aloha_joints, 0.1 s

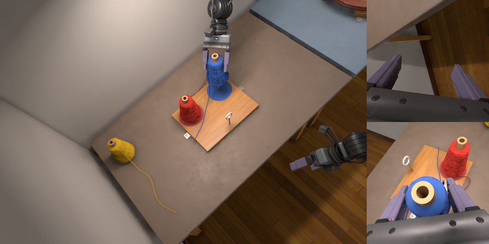R joints 34 92 -75 112 -11 8 -118, 423 -393 206, 53 47 -70, 67 -74 1, 68. L joints -20 5 -21 107 -3 -51 88, 393 67 56, 52 -28 -80, -73 35 -59, 94. Torso joints 519. Base. Camera 734 125 1056, -9 -43 -90, -81 56 -19
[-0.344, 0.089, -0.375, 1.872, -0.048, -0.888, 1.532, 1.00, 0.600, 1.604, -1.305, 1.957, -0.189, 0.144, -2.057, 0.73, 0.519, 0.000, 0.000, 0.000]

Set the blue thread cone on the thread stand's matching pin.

[-0.343, 0.088, -0.375, 1.872, -0.049, -0.888, 1.532, 1.00, 0.590, 1.588, -1.312, 1.940, -0.176, 0.145, -2.066, 0.62, 0.519, 0.000, 0.000, 0.000]
